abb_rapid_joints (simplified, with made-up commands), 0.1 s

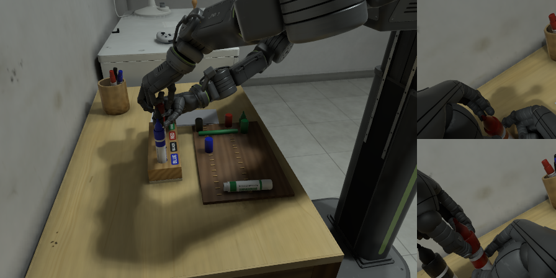R joints 18 16 -48 86 -36 -25 142, 571 19 828, 47 82 -33, 87 -50 1, 6, tips 13 26 104, 13 52 106, 5 37 53, -9 36 47, -19 35 43. L joints 81 24 -105 94 40 -61 96, 571 20 874, 2 -16 -99, -100 -7 0, 26, tips 12 -20 104, 20 -59 105, 5 -59 105, -9 -35 54, -19 -34 47. Torso joints 735. Base. Camera 555 682 1195, -13 -83 -54, -99 16 -1
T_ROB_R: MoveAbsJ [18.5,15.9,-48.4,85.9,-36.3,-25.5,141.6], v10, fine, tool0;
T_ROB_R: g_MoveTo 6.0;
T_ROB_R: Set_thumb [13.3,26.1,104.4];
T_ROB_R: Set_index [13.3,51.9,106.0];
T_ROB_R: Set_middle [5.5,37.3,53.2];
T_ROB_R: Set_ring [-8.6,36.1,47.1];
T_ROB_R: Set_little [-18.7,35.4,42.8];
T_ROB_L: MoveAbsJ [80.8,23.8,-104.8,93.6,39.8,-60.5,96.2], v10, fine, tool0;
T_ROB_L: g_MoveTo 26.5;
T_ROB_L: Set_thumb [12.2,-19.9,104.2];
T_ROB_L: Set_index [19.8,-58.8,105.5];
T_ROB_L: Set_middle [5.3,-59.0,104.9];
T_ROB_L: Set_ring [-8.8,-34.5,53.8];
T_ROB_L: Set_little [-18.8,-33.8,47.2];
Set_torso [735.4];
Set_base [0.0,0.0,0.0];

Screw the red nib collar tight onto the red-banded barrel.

T_ROB_R: MoveAbsJ [18.4,16.0,-48.4,86.0,-36.3,-25.5,141.6], v10, fine, tool0;
T_ROB_R: g_MoveTo 0.0;
T_ROB_R: Set_thumb [14.7,43.9,98.2];
T_ROB_R: Set_index [16.4,31.8,97.8];
T_ROB_R: Set_middle [5.7,37.4,53.9];
T_ROB_R: Set_ring [-8.7,36.1,46.9];
T_ROB_R: Set_little [-18.5,35.5,42.8];
T_ROB_L: MoveAbsJ [80.6,23.6,-104.7,93.6,39.5,-61.3,97.2], v10, fine, tool0;
T_ROB_L: g_MoveTo 25.8;
T_ROB_L: Set_thumb [12.3,-19.7,104.2];
T_ROB_L: Set_index [19.7,-58.8,105.5];
T_ROB_L: Set_middle [5.2,-59.1,104.8];
T_ROB_L: Set_ring [-8.8,-34.6,55.0];
T_ROB_L: Set_little [-18.4,-33.8,48.5];
